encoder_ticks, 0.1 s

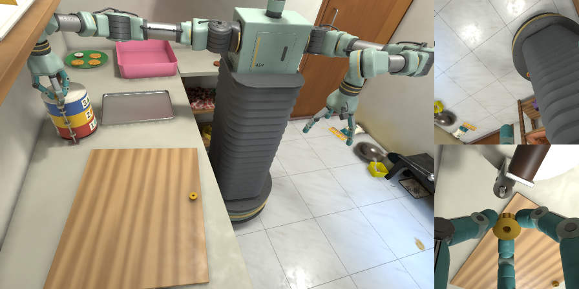R joints 80 96 -61 56 -150 135 -2, 217 -781 240, 0 1 -100, 0 100 1, 21, tips 0 -18 146, 16 9 146, -17 9 146. L joints 101 32 -89 112 -116 114 -47, 438 113 237, 0 0 -100, 0 -100 0, 142, tips 0 82 147, 71 -41 147, -71 -41 147. Torso joints 366. Base. Camera 987 -434 732, -70 20 -69, 18 98 10
2961,3142,1351,2689,340,3589,2030,21,0,-18,146,16,9,146,-17,9,146,3199,2411,1039,3321,727,3345,1511,142,0,82,147,71,-41,147,-71,-41,147,366,0,0,2048

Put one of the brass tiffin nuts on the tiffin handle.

2953,3136,1369,2647,320,3581,1991,7,0,-4,139,-2,-1,136,1,-1,136,3199,2412,1039,3322,727,3345,1511,142,0,82,147,71,-41,147,-71,-41,147,366,0,0,2048
